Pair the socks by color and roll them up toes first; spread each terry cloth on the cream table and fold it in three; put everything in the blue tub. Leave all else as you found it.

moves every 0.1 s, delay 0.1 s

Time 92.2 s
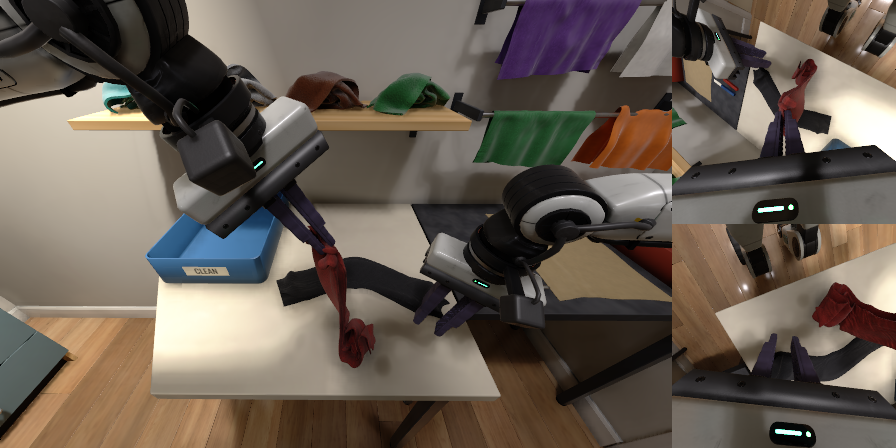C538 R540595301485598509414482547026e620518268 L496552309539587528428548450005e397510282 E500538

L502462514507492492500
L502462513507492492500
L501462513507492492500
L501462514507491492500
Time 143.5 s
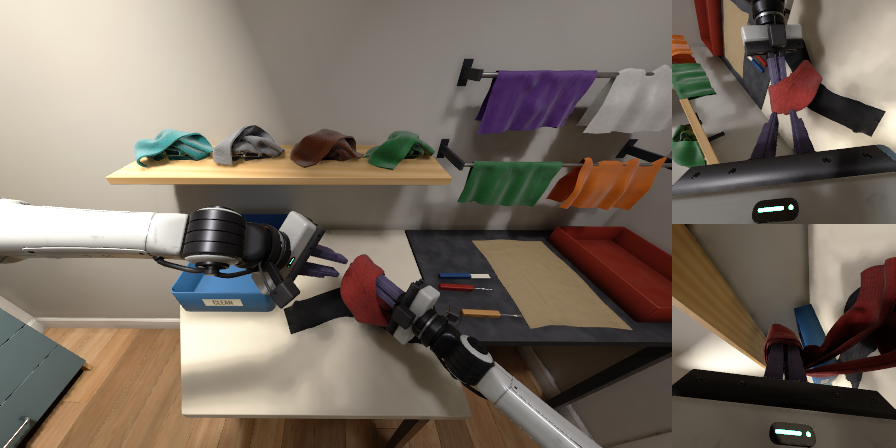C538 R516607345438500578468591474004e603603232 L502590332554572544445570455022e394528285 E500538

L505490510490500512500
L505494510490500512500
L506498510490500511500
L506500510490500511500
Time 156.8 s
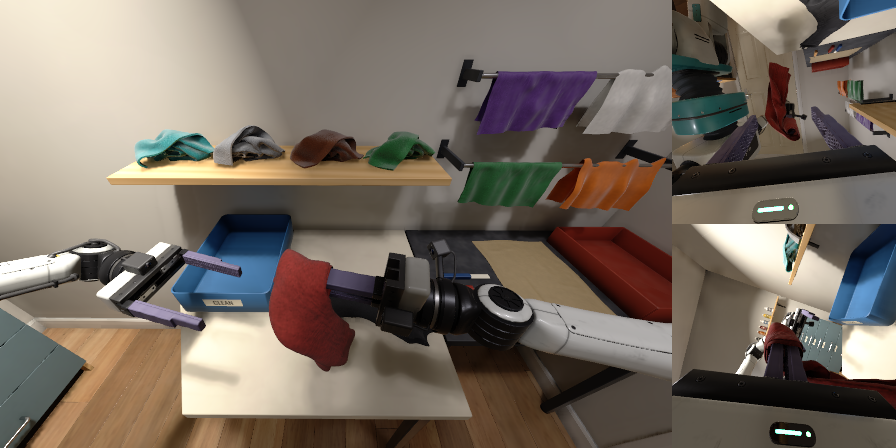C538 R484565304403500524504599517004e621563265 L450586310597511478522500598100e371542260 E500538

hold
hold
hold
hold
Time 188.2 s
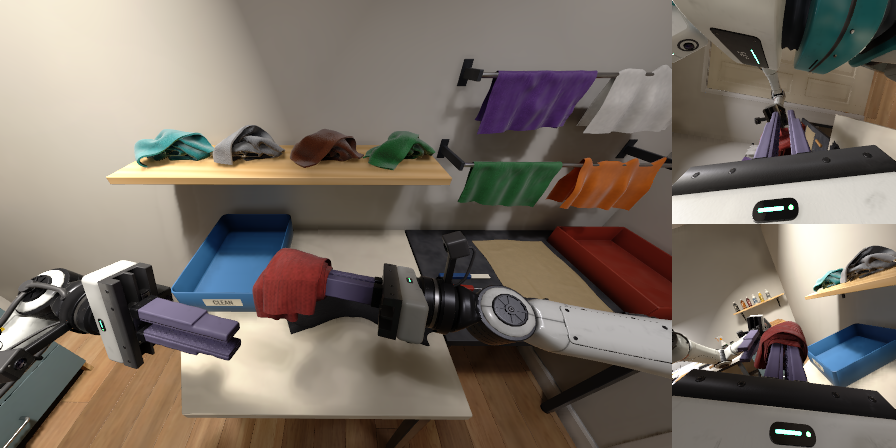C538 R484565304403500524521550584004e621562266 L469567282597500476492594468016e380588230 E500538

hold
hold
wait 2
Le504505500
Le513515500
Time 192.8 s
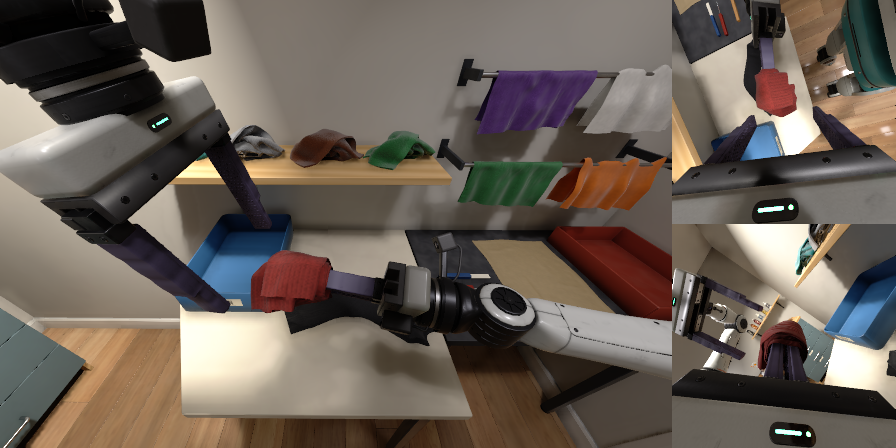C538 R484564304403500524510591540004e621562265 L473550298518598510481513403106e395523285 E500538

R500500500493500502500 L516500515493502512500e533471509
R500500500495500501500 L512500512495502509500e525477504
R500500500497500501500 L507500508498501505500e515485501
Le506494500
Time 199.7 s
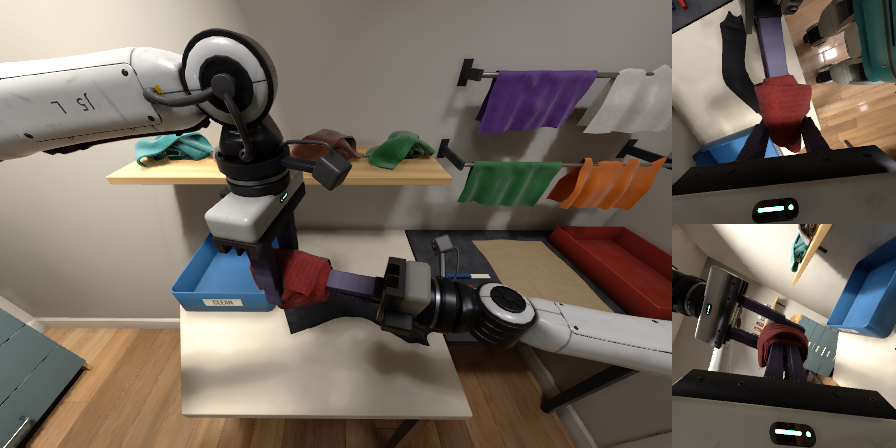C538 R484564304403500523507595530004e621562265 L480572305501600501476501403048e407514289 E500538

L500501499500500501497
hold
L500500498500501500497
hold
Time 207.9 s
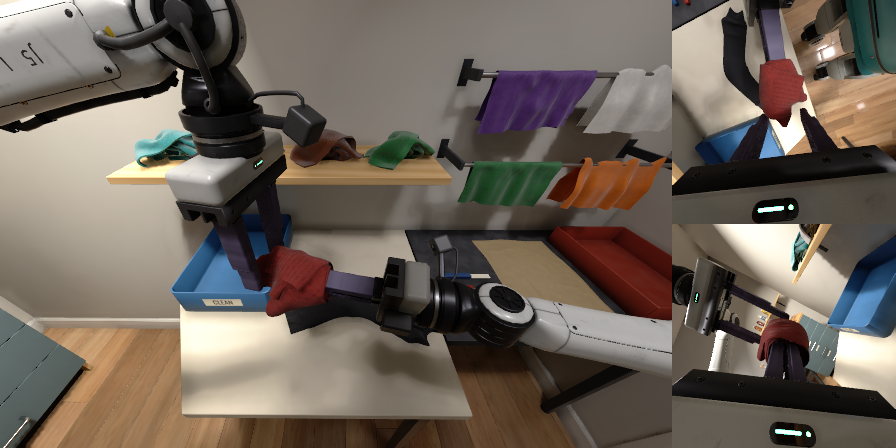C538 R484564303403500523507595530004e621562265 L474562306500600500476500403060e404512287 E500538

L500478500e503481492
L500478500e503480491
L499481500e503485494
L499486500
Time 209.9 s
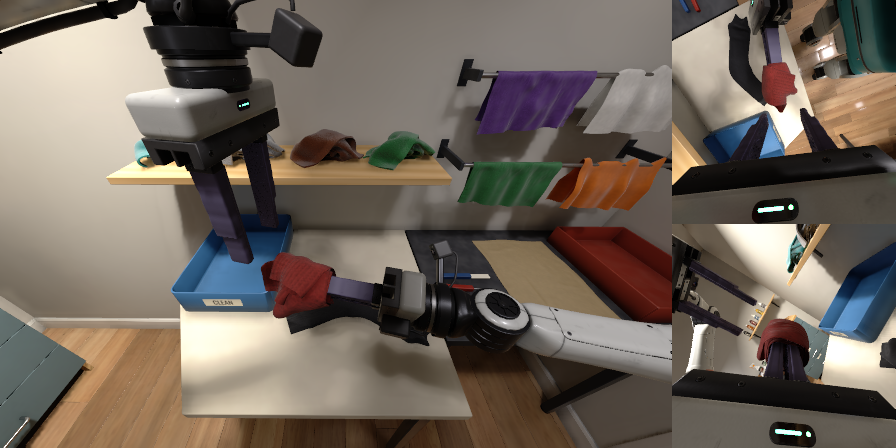C538 R485571306404504526514591538004e621563265 L474550306500600500476500403060e406503283 E500538

R510559510526504481500
R513568507531502478500
R515574501534500475500
R517575494534498475500
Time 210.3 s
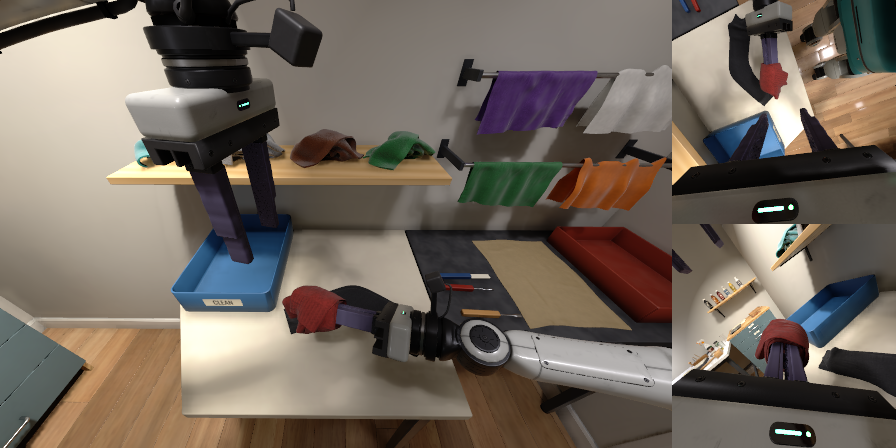C538 R489599310408519535539560570004e621567263 L474550306500600500476500403060e406503283 E500538

R516564489528497479500e499519486
R512548488520497486500e499522481
R509535490514497490500e499519480
R506526491510497493500e499518479
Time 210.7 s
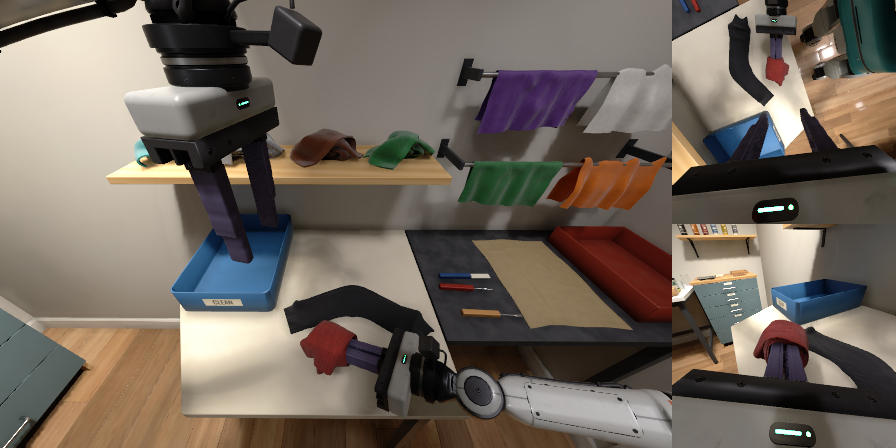C538 R495624305413528541546517587004e620575257 L474549306500600500476500403060e406503283 E500538

R505521492507498495500e499517478
R504517493505498497500
R503512494504499498500
R503509495503499498500
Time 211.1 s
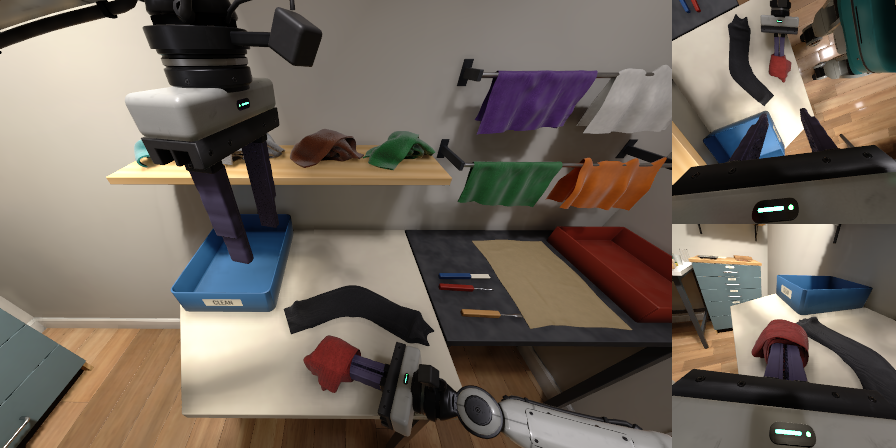C538 R497633302414530541544505590004e619584246 L474549306500600500476500403060e406503283 E500538

R502507497503499498500
R502506498
R502504498501500499500
hold
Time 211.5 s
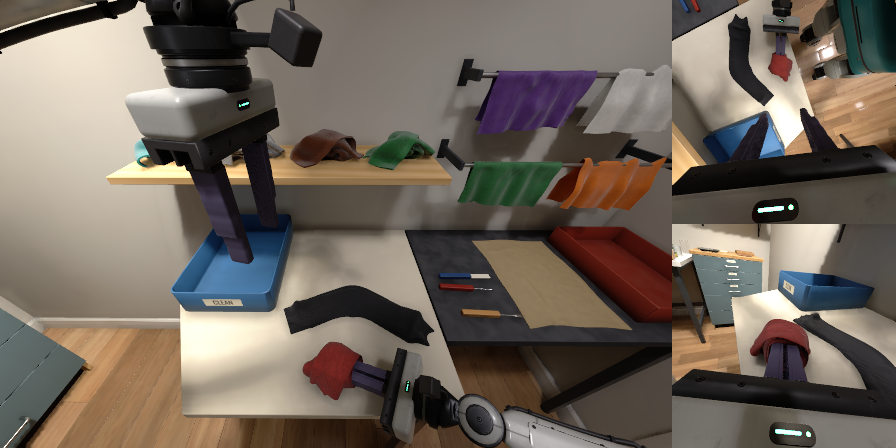C538 R498636300414531541543501590004e618587240 L474549306500600500476500403060e406503283 E500538

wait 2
R500500500
hold
L500500500500500500495
L502507500500501499500
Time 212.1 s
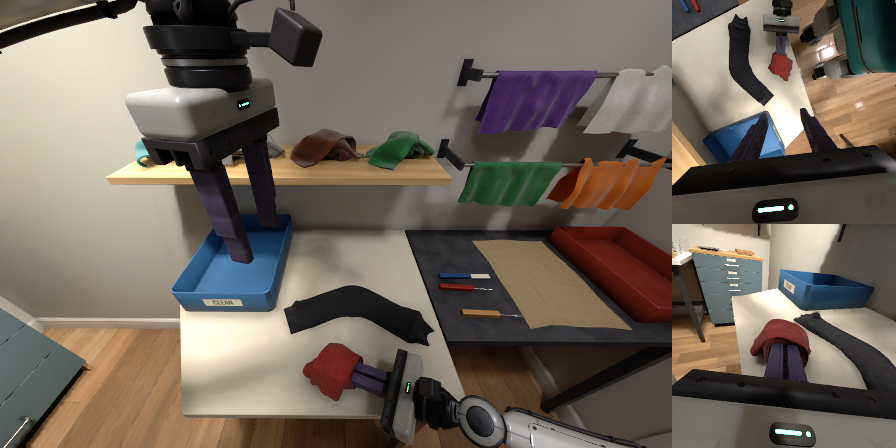C538 R498636300414531541543500590004e619587241 L474549306500600500476500403060e406503283 E500538

L505516500499502497500
L510527499498503495500
L514537498498504494495
L516541498498505493500
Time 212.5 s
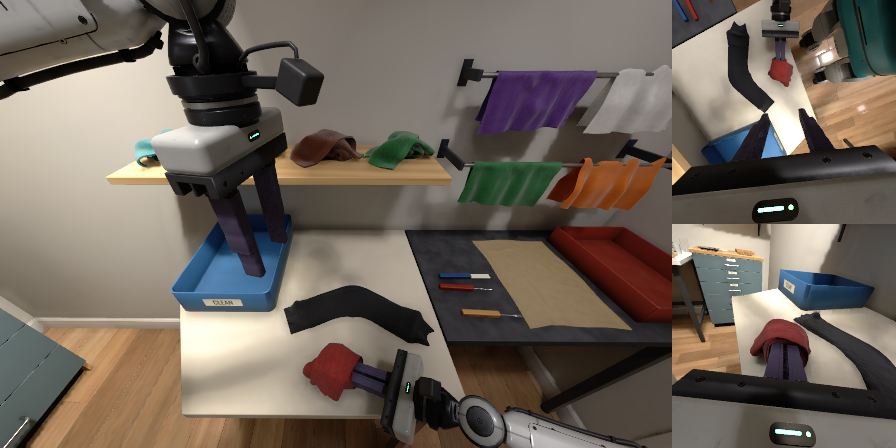C538 R498636300414531541543500590004e619587241 L477558305505600498472499404050e404507285 E500538

L517541497497505492494e495523507
L518540496497505492500e497522506
L519539496498505492500
L520539496498505493500
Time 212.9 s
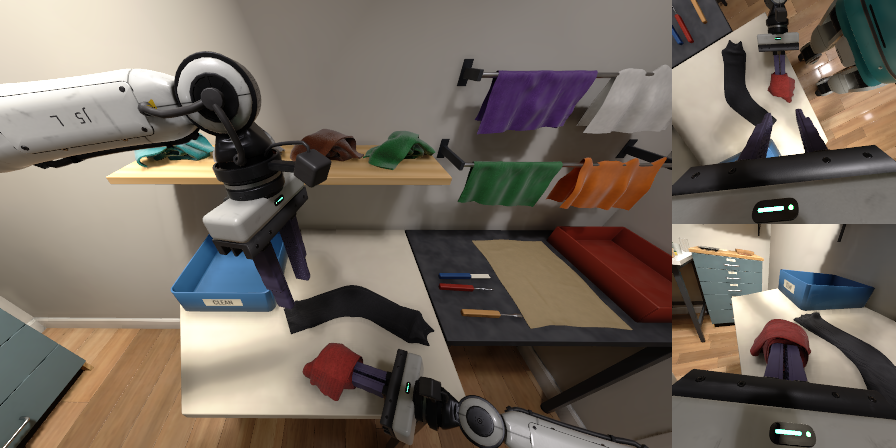C538 R498636300414531541543500590004e619587241 L485576304516599493465499406044e403517288 E500538

L521538495497504493500
L522537494497504492500
L521536494498504493500
L522535493499503495500
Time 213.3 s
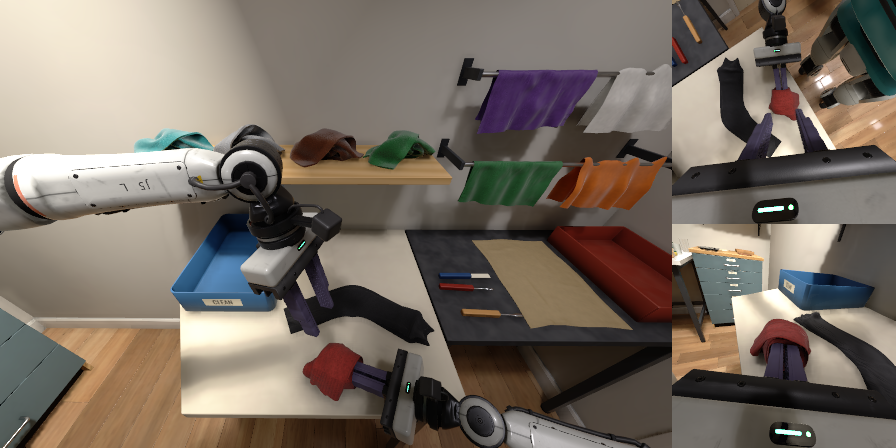C538 R498636300414531541543500590004e619586241 L494593302526596487459499409044e404528292 E500538

L523535491
L524534489e521513510
L525533488e523511509
L521527489
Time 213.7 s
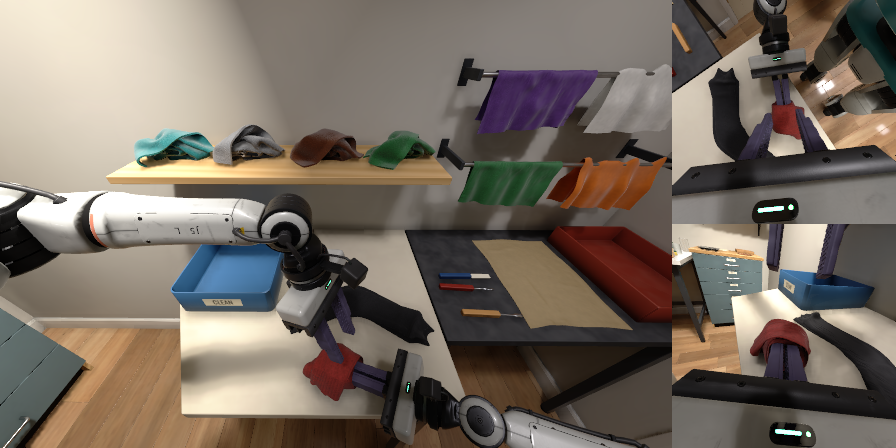C538 R498636300414531541543500590004e619587241 L505609297528595486457500410044e411537296 E500538

L516520491
L510511495
L504504498
hold
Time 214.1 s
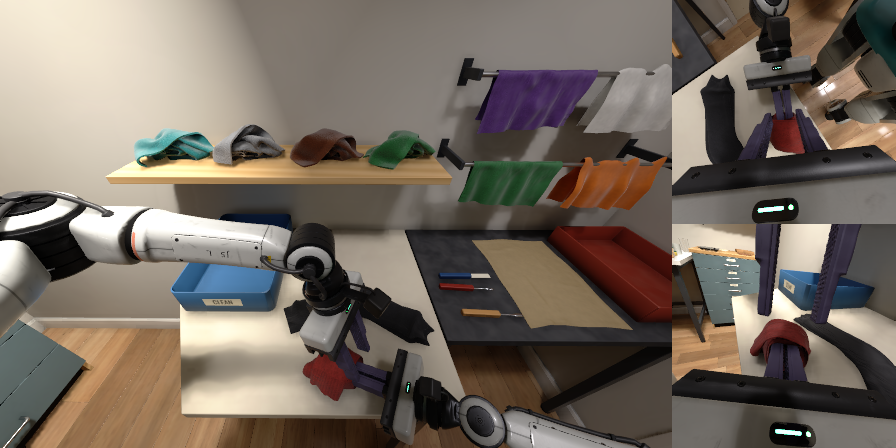C538 R498635300414531541543500590004e619586241 L511616294528595486457500410044e418541298 E500538

hold
hold
R500500500500500500510
R500500500500500500505
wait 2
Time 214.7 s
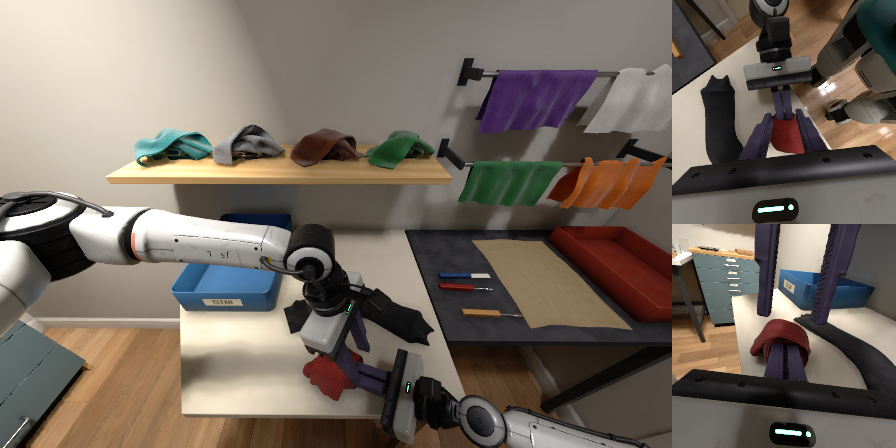C538 R498635300414531541543500590005e619586241 L511616294528595486457500410044e418541298 E500538

hold
hold
hold
hold
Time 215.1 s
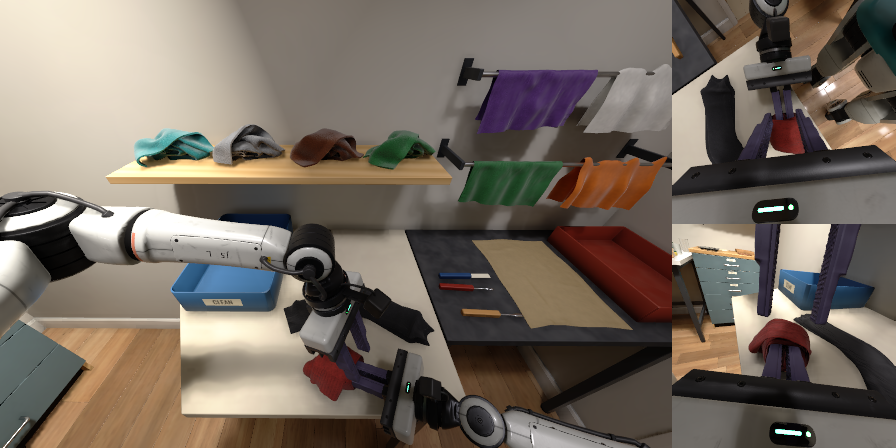C538 R498635300414531541543500590008e619586241 L511616294528595486457500410044e418541298 E500538

hold
L501504500
L503509499
L504515498
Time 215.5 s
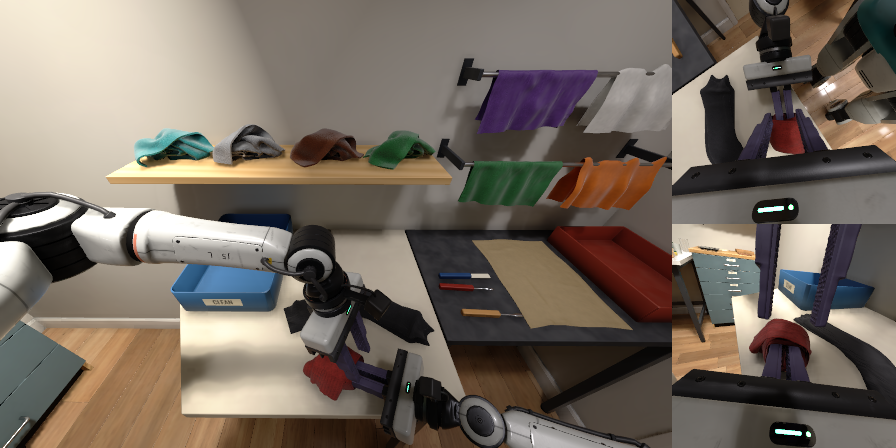C538 R498635300414531541543500590008e619586241 L511618294528595486457500410044e418541298 E500538

L505518497
L506520497
L507520497
L507520497
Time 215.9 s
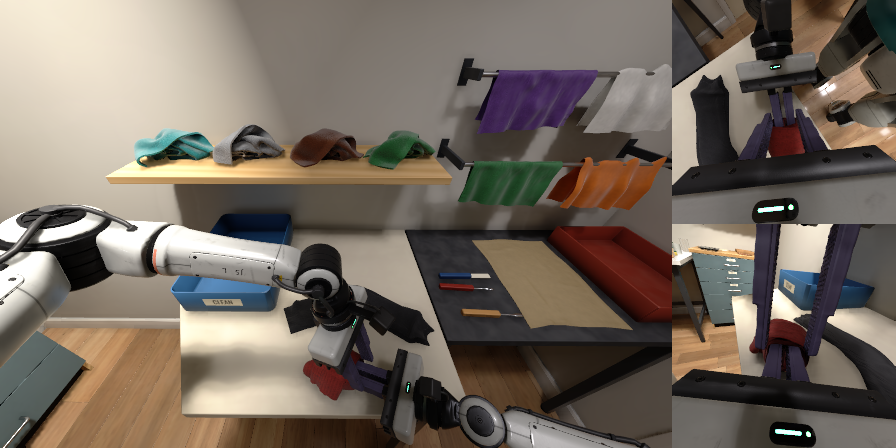C538 R498635300414531541543500590008e619586241 L514626293528595486457500410044e421545299 E500538

L506519497
L504515498
L503511499
L502506499
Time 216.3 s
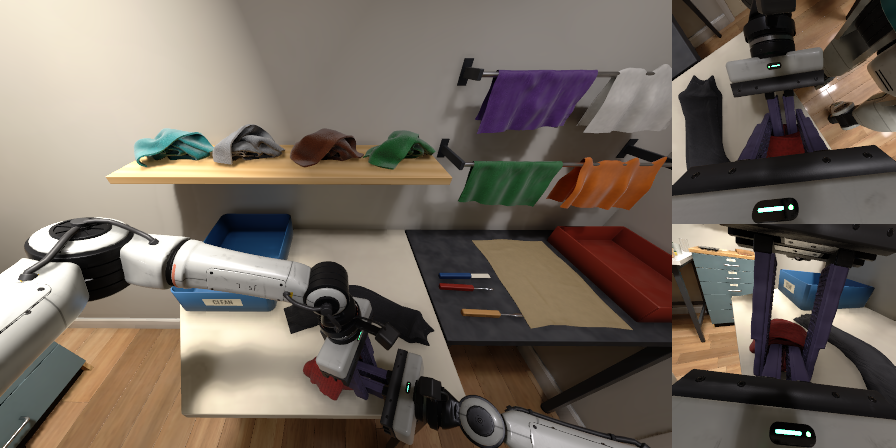C538 R498635300414531541543500590008e619586241 L516633292528595486457500410044e424550299 E500538

hold
hold
R502499499
R504498498
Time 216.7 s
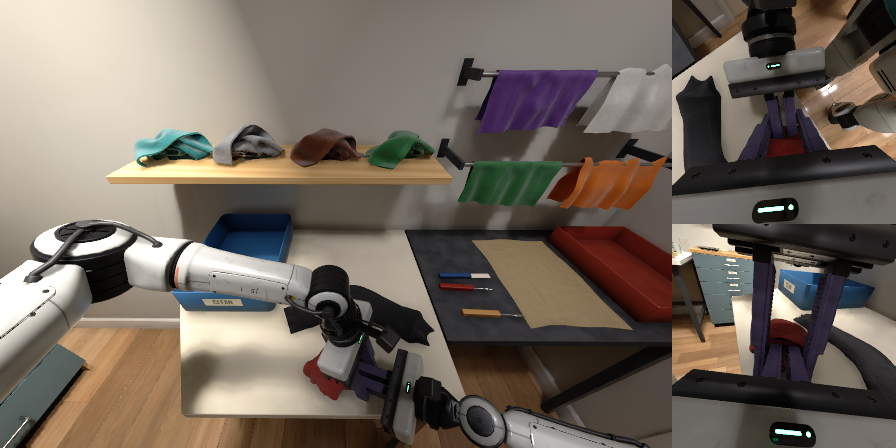C538 R498635300414531541543500590008e619586241 L517634291528595486457500410044e425551299 E500538

R506498497
R508497496
R510497495
R510497495
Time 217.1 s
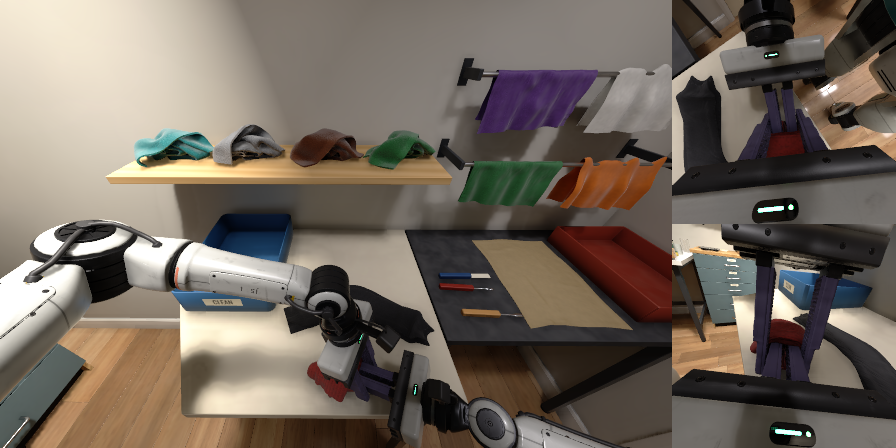C538 R502634299414531541543500590008e620587236 L517634291528595486457500410044e425551299 E500538

R509496495
R509496495
R509497496
R508497496
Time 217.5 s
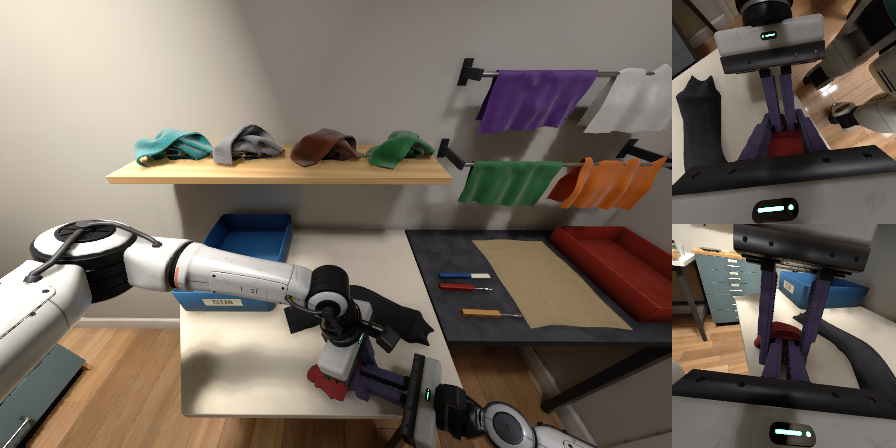C538 R506633296414531541543500590008e621586229 L516634291528595486457500410044e425551299 E500538

R506497497
R505498497
hold
hold
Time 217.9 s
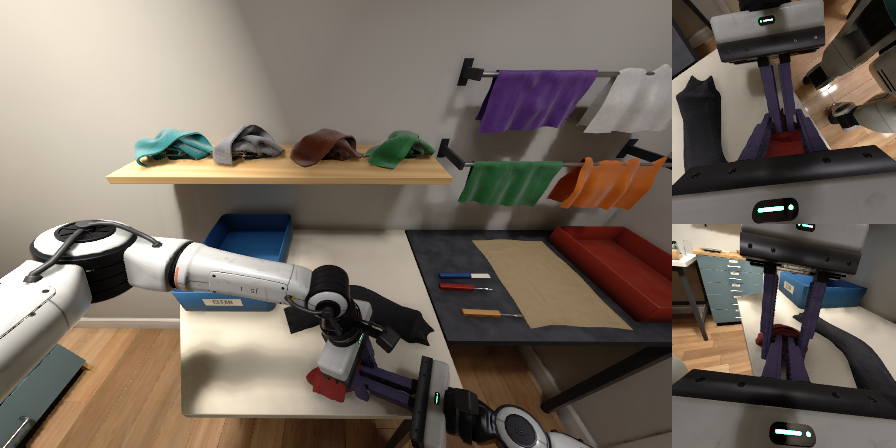C538 R509632295414531541543500590008e622585224 L516634291528595486457500410044e425551299 E500538

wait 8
R500500500500500500509
hold
hold
hold
hold
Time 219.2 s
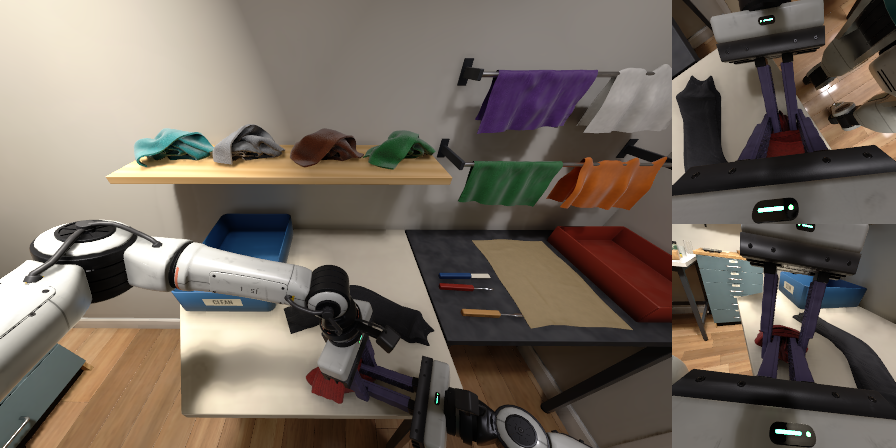C538 R508632295414531541543500590017e622585224 L516634291528595486457500410044e425551299 E500538

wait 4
R504499498
R508498497
R511497495
R513496494
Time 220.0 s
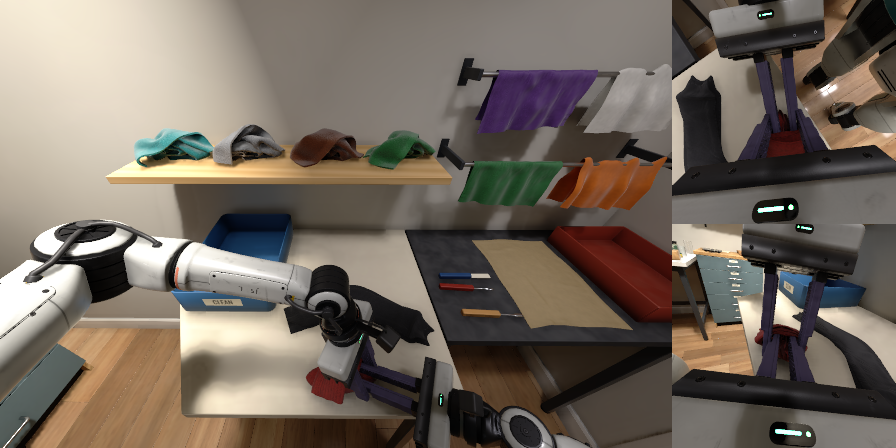C538 R510631294414531541543500590017e623585222 L516634291528595486457500410044e425551299 E500538

R513495493
R512494494
R511492495
R510490495
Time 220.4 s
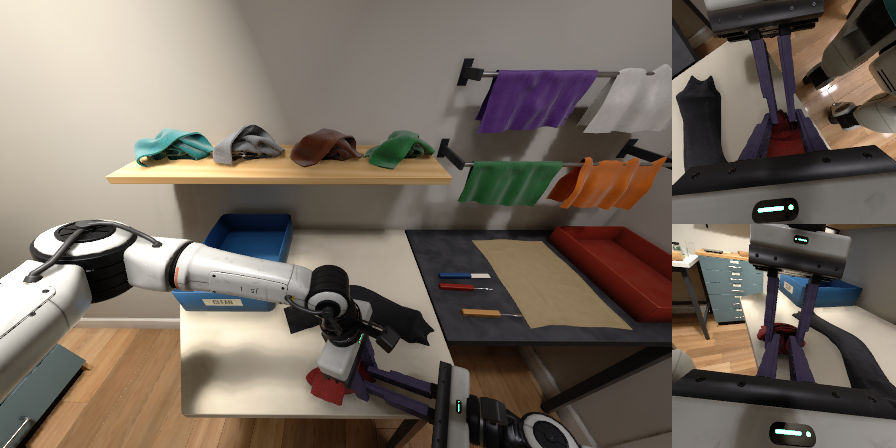C538 R516629292414531541543500590017e625581216 L516634291528595486457500410044e425551299 E500538

R509489495
R508488496
R506489497
R504492498
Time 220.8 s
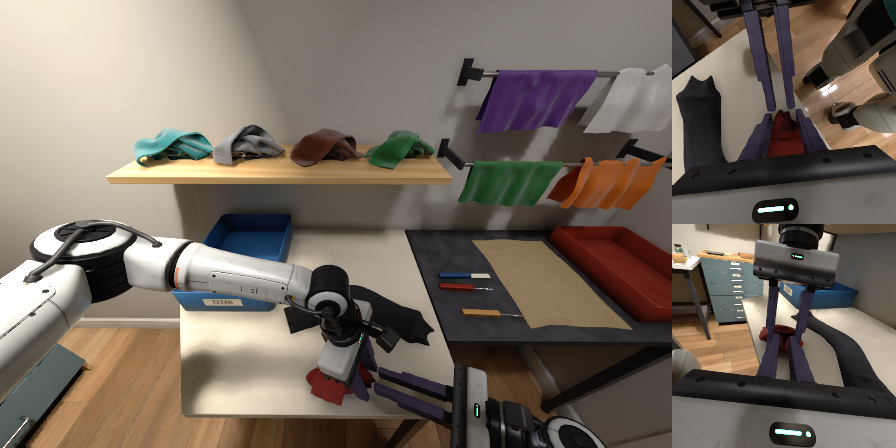C538 R520624290414531541543500590017e628576213 L516634291528595486457500410044e425551299 E500538

R502495499
hold
hold
hold
